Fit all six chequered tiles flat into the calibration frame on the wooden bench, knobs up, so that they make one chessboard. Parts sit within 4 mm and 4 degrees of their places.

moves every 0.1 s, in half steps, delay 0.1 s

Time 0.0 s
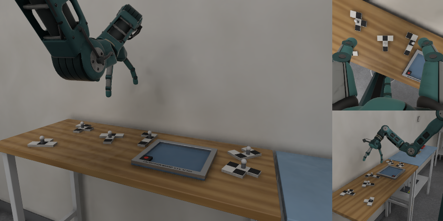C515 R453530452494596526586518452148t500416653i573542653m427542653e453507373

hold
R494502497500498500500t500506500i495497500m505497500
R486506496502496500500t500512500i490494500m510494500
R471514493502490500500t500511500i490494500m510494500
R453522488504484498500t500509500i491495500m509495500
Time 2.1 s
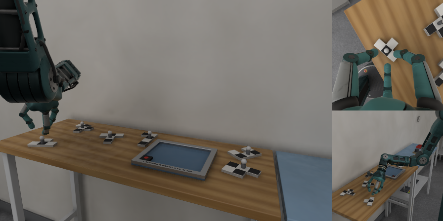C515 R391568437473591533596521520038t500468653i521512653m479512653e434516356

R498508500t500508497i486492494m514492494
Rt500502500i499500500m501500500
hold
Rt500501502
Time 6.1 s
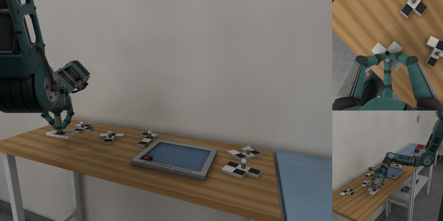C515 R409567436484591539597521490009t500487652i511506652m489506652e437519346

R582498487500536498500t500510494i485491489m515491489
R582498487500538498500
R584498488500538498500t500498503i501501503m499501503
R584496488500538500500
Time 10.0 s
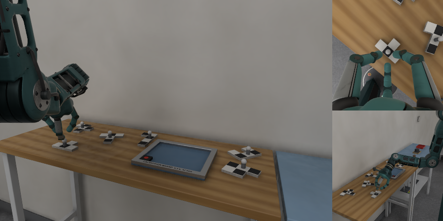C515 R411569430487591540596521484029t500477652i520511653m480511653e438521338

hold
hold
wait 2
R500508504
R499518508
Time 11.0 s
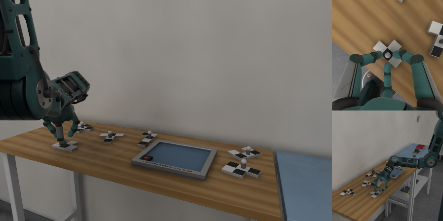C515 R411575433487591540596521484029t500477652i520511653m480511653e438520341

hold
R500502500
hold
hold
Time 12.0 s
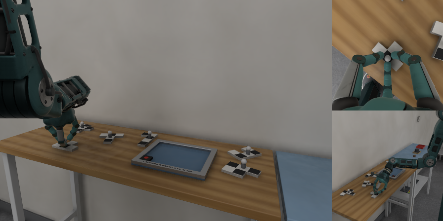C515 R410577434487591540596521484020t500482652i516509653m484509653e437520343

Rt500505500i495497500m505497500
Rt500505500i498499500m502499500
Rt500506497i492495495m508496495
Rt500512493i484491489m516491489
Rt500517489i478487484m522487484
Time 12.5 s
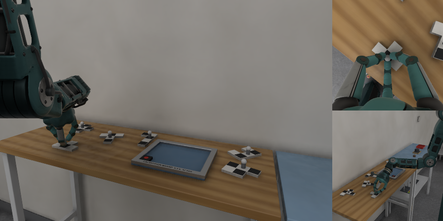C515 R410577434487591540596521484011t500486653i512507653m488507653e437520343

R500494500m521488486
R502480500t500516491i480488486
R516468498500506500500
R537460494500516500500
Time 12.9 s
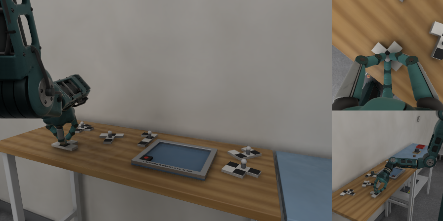C515 R410576434487591540596521484009t500487652i511506652m489506652e438520342

R557460493500526500500
R574468490500532500500
R584478488500536500500
R588486488500538500500
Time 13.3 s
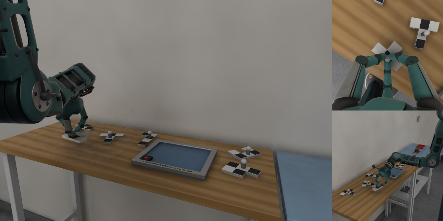C515 R422568432494591542592521468009t500487652i511506652m489506652e439521337

R588492490500538500500
R586494490500538498500
R588496490500540498500
R588496490500540498500
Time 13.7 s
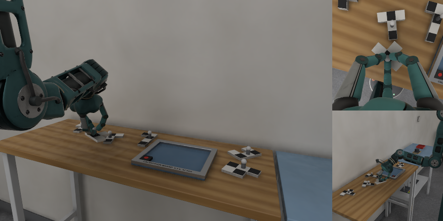C515 R441566430505591542579521443009t500487652i511506652m489506652e439521331

R588498490500538498500
R586498490500538500500
R588500490500538500500
R588500490500538498500
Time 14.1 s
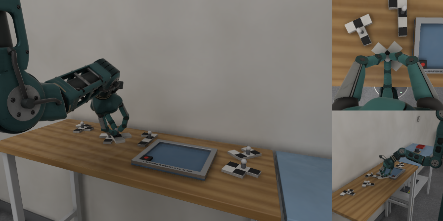C515 R461565427517591538560522423009t500487652i511506652m489506652e439521330

R588502490500538498500
R588502490500538500500
R588502490500538500500
R588504492498540498500
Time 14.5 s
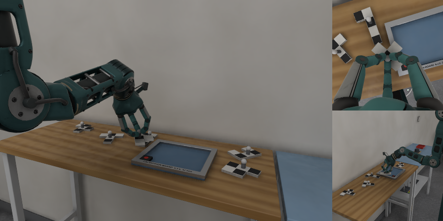C515 R480565425527591532536522409009t500487652i511506652m489506652e440521332

R588506492498540498500
R588506492500538498500
R582508491500534498500
R573510492500532498500
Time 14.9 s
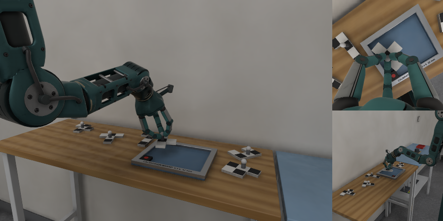C515 R499567423535591523508521403009t500487652i511506652m489506652e444520337

R559510493500526500500
R547512495500520500500
R533512496500514498500
R518512498500508498500
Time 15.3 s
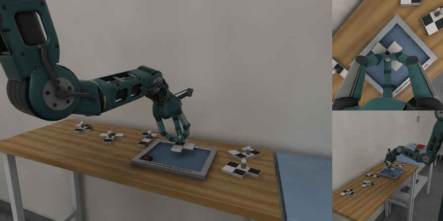C515 R513569421539591515488521403009t500487652i511506652m489506652e449519342

R506510499
hold
hold
hold
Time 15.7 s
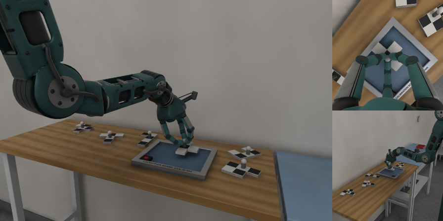C515 R516571421540590514485521403009t500487652i511506652m489506652e450519343

hold
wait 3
R500504500498502500500
R500508498496502500500
R500508500
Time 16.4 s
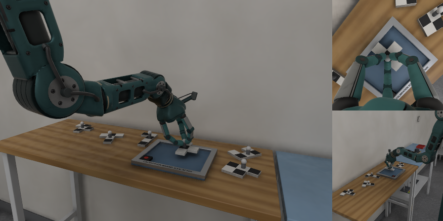C515 R516572420540591513484520403009t500487652i511506652m489506652e450519343

R500510500498502500500
R500512500
R502510500500500500500
R502510502
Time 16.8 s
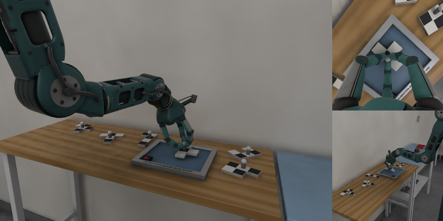C515 R516574420541591511484519403009t500487652i511506652m489506652e450519344

R502508502
R500506502
hold
R500502500
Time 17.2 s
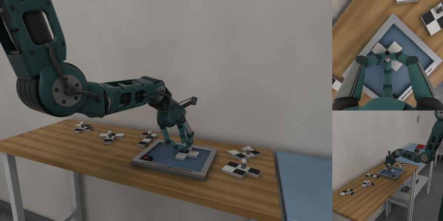C515 R516576421541591511484519403009t500487652i511506652m489506652e451519345

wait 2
Rt500508496i489494494m511494494
Rt500501500i499500500m501500500
Rt500499500i501500500m499500500
Rt500499500i501501500m499501500
Rt500498499i501501499m498501499
Rt500498499i502501499
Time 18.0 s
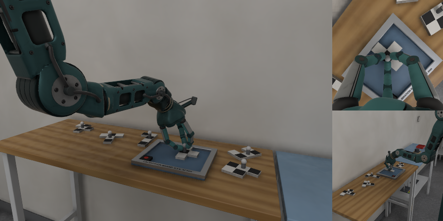C515 R516576421541591511484519403013t500485652i513507652m487507652e451519345

Rt500492500i507504500m493504500
hold
Rt500495501
hold
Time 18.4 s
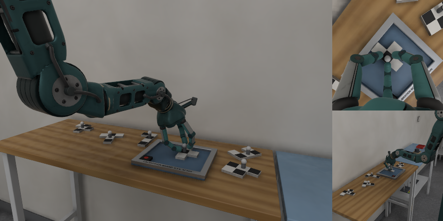C515 R516576421541591511484519403027t500478652i519511652m482511652e451519345

R500494500
R500488500
R500476500
R498460500
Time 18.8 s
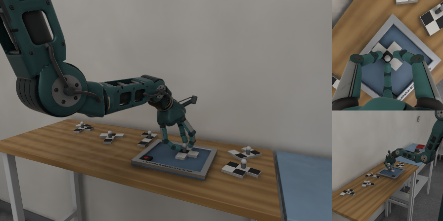C515 R516574421541591511484519403029t500477653i520512652m480511652e451519344

R494450499
R490446497
R488448497
R486458496
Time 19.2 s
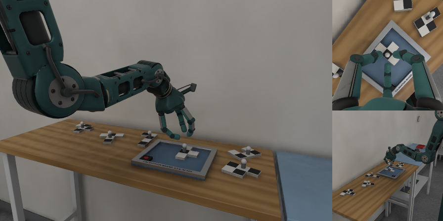C515 R514563420541591511484519403029t500477653i520512652m480511652e450519343

R486472496
R490484497
R494492499
hold
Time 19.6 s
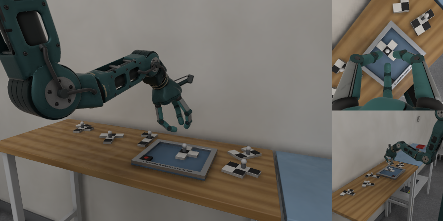C515 R512558420541591511484519403029t500477653i520512652m480511652e449519343

hold
hold
B500500503
B500500511
B501500523
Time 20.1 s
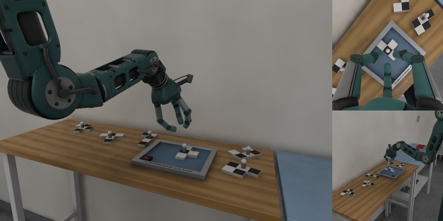C515 R511558420540591511484519403029t500477653i520512652m480511652e448519343

B502500535
B502500545
R498500502 B503500555
B503500563
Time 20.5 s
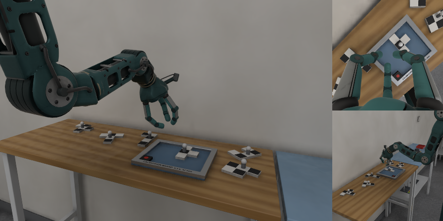C515 R499558430539591516495519402029t500477653i520512652m480511652e446519345

B503500570
B503500574
R498500500 B504500578
B504500579
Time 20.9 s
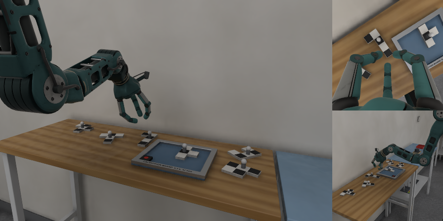C515 R473558444535591524516519403029t500477653i520512652m480511652e440519350

B504500578
B503500575
B503500571
B503500565
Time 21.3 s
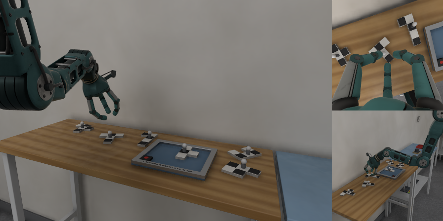C515 R443558453528591531538519409029t500477653i520512652m480511652e432519354

B503500556
B502500547
R502500500 B502500537
R502500500 B501500525
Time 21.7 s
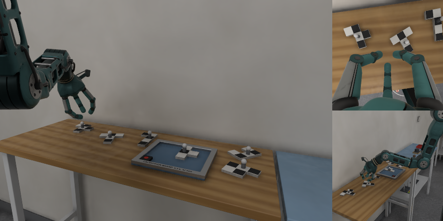C515 R420558455523591535552519417029t500477653i520512652m480511652e425519355

R502500500 B501500513
R504500500
hold
hold
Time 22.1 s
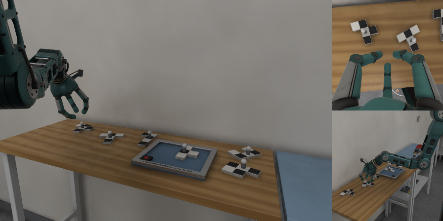C515 R416558455522591536555519419029t500477653i520512652m480511652e423519356

hold
hold
R510500499
R524500499
R544500499500502500500
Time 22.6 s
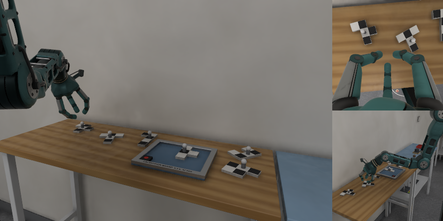C515 R417558455522591536555519419029t500477653i520512652m480511652e424519356

R564500501
R585502500500502500500
R597504499502502502500
R603506500502504502500
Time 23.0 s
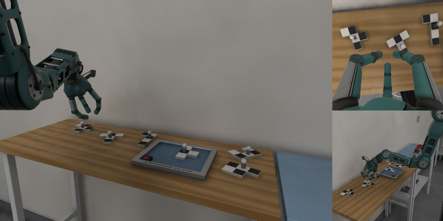C515 R430558455522591536554519418029t500477653i520512652m480511652e426519355

R607508498
R607510498
R605514500500504500500
R601518500
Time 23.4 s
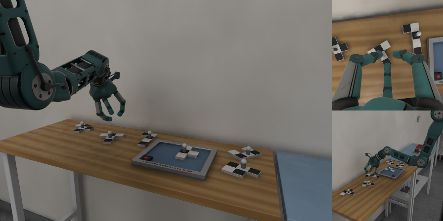C515 R453560455521591536552521417029t500477653i520512652m480511652e432519356

R597520501
R585522500500502498500
R571522498500504500500
R553522498
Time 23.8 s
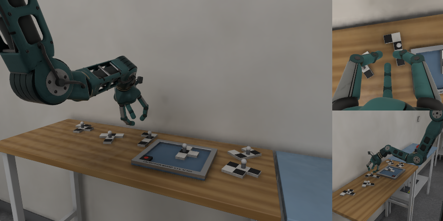C515 R473564455522591536551521416029t500477653i520512652m480511652e439517361

R536522500
R520516500
R508512499
hold
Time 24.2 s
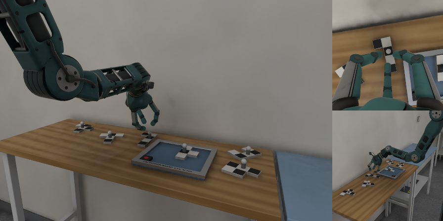C515 R482569454522591535550521416029t500477653i520512652m480511652e443516364

hold
hold
hold
hold
R502510504
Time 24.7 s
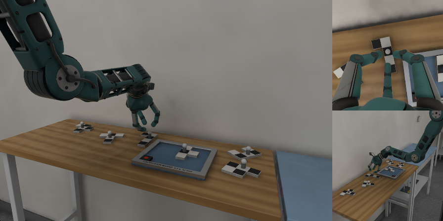C515 R482569454522591535550521416029t500477653i520512652m480511652e443516364

R503520508
R507528513
R509534513
R507528511
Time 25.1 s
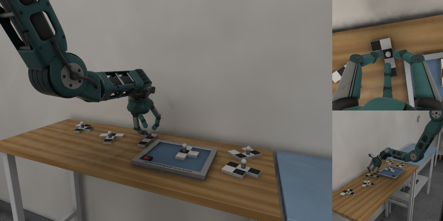C515 R483574456522591535549521416029t500477653i520512652m480511652e444515366

R505518507
R502510502
hold
hold
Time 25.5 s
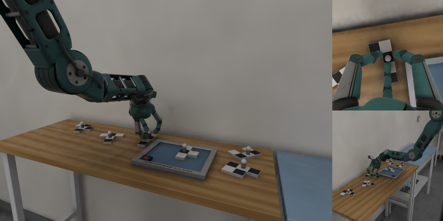C515 R484578458522591535550521416029t500477653i520512652m480511652e446513368

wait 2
Rt500505500i496498500m504498500
hold
Rt500505500i496498500
Rt500505500i496497500m504498500
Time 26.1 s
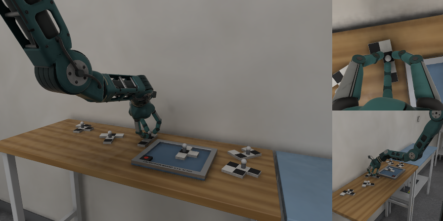C515 R484578458522591535550521416022t500482653i517510652m483510652e446513368

Rt500505500i496498500m504498500
Rt500505500i496497500m504498500
Rt500505500i495497500m504498500
Rt500500499i500500499m504498500
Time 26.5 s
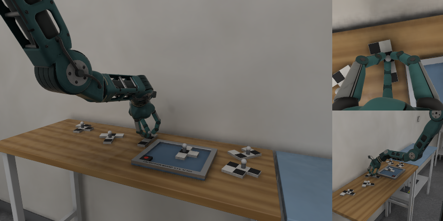C515 R484578458522591536549521416013t500486653i514508653m487507652e446513368

R500500500t500502499i498499499m501500500
Rt500508496i490494494m508495495
Rt500514494i483490491m514492491
Rt500514493i483490490m515492491
R500494500
R500484500t500512494
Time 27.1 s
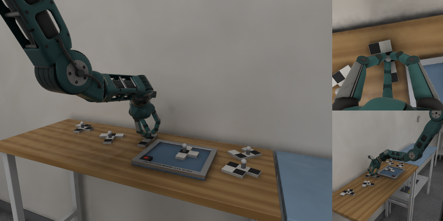C515 R484578458522591535549521416010t500488652i513507652m489506652e446513368

R504468496
R513454489
R527446475t500513493i483490490m515491491
R545448457500502500500t500515492i481489488m517490489
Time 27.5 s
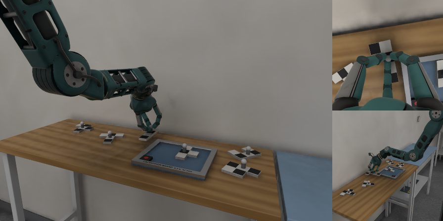C515 R486570456522591536550521416010t500488652i513507652m489506652e445514367

R559458444t500516491i479487486m519489487
R570470438500502500500t500517491i478487486m520489487
R574482434500502500500
R575490430500504500500
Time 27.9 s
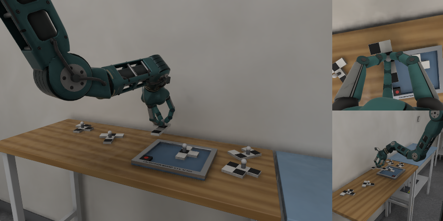C515 R499562444523591536548521415009t500489652i513507652m489506652e448515361

R574496432
R574504432
R574508432498502500500
R572514434
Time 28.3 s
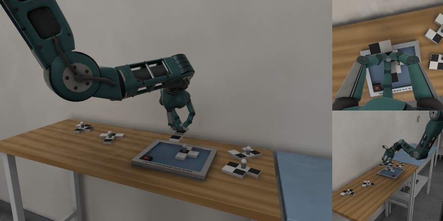C515 R515562429523591536547522414009t500489652i513507652m489506652e454514357

R563520441498502500500t500512494i484490491m514492492
R552524452
R538528464500502498500
R525530479m514492491
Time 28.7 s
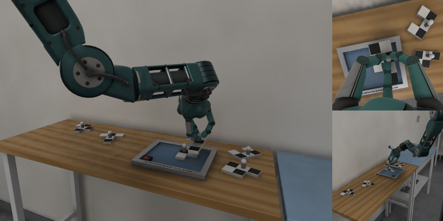C515 R528566417524591535546521414010t500488652i513507653m489506652e462512354

R511526489
R504518496
R500510500
R500504500
